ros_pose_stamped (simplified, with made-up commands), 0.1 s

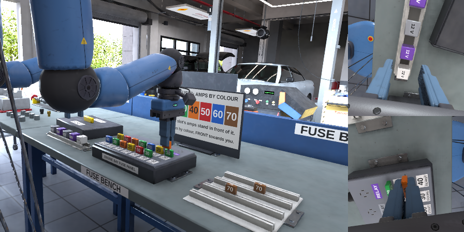R 410 -158 973, 0 -1 -100, -100 -4 0, 8. L 365 306 984, 0 0 -100, 100 3 0, 44. Base. Camera -115 -655 1176, 73 66 -18, 68 -73 5
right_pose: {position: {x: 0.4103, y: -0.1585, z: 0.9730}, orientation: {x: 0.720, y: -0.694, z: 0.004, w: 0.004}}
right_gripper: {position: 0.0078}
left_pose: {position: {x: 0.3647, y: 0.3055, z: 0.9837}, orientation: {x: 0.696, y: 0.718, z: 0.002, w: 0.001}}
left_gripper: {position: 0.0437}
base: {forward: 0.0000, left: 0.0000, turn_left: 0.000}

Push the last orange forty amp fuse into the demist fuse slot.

right_pose: {position: {x: 0.4000, y: -0.1373, z: 0.9590}, orientation: {x: 0.720, y: -0.694, z: 0.002, w: 0.002}}
right_gripper: {position: 0.0000}
left_pose: {position: {x: 0.3646, y: 0.3054, z: 0.9839}, orientation: {x: 0.696, y: 0.718, z: 0.002, w: 0.001}}
base: {forward: 0.0000, left: 0.0001, turn_left: 0.000}
